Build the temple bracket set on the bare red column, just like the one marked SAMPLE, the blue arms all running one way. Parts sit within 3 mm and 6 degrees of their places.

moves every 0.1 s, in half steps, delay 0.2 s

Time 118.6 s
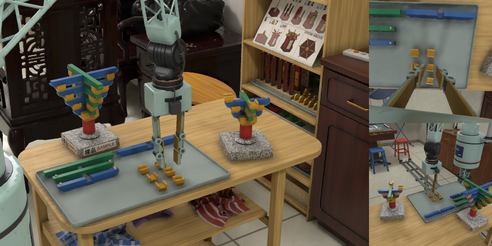C526 R487717639500600500591500542040e469520607

R500532500
R500520500
R500508500
R500502500
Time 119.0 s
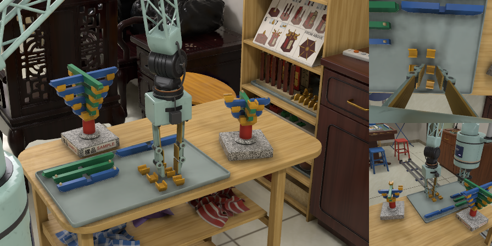C526 R487724638500600500591500542040e470526610

hold
hold
R500500500500498500460
hold
R500500500500500500500
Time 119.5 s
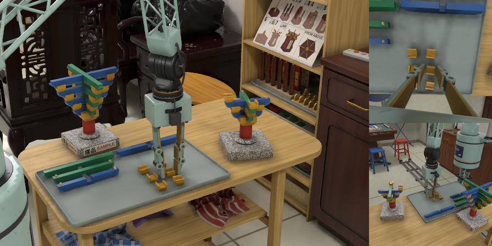C526 R487724638500600500591500542040e470526610

hold
hold
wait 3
R500488500
R500472500
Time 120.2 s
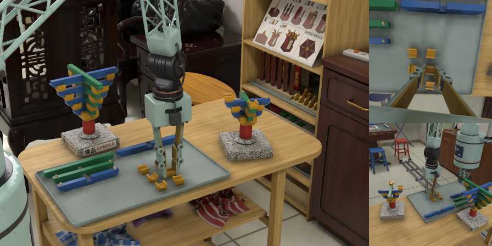C526 R487724638500600500591500542027e470526610

R504444504
R511424507498502500500
R521408512498504500500
R530402519498506502500
